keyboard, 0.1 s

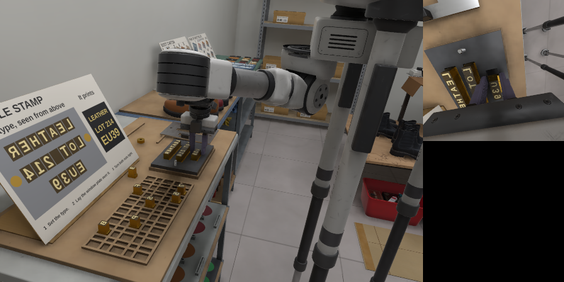R -17 451 910, 0 100 0, 97 0 -26, 27. Base. Camera 502, 3 42 91, 100 -6 0

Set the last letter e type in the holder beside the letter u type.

> r6 z5
